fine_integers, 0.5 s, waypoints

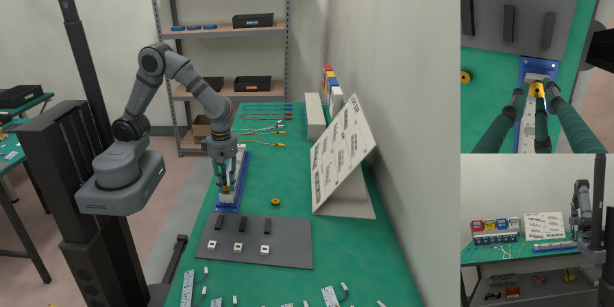R 395 100 85, 0 0 -100, -64 -77 0, 29. Base. Camera 599 -778 734, -17 85 -50, 98 16 -7
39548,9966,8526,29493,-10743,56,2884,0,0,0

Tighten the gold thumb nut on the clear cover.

39584,9881,8537,21595,-22848,126,1904,-1,0,-1
